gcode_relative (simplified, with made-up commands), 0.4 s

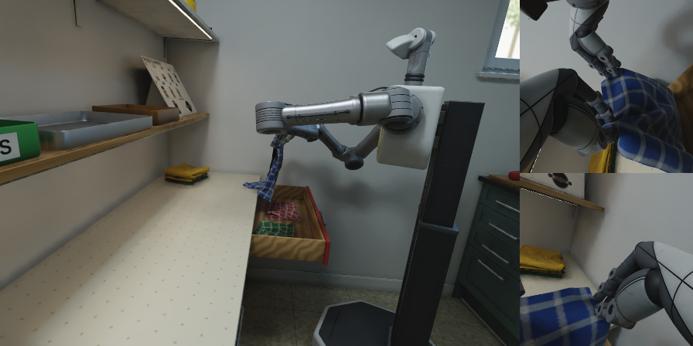R 653 -199 1081, 43 18 -88, 87 -34 36, 0, tips 17 40 134, 24 55 136, 6 56 136, -11 51 132. L 596 -72 1081, 52 5 -85, -54 79 -29, 0, tips 18 -43 133, 24 -59 135, 6 -60 135, -11 -56 131. Base. Camera 39 1241 1313, 43 -86 -26, -88 -46 7

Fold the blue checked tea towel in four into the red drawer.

T1 G91 G1 X-35.0 Y41.8 Z9.0 A0.7 B-1.3 C-3.4 S0.0
T2 G91 G1 X-26.5 Y46.0 Z9.0 A-0.3 B-2.2 C-1.5 S0.0
